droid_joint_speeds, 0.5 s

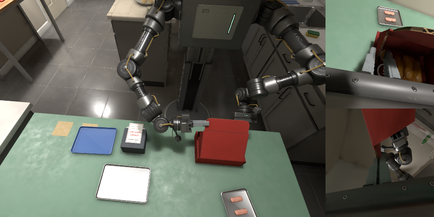R joints 57 29 -81 70 -9 55 14, 578 -29 206, -7 99 9, -75 0 -66, 2. L joints 82 25 -118 112 -47 -74 -15, 590 171 121, 83 1 -55, 4 -100 4, 19. Torso joints 854. Base. Camera 984 -211 866, -58 -3 -81, -7 100 2

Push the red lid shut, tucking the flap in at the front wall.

[0.08, 0.01, -0.28, 0.02, 0.27, 0.02, -0.50, 0.96, 0.19, 0.19, 0.31, 0.18, -0.66, 0.80, 0.33, 0.85, 0.002, 0.000, 0.000, 0.000]
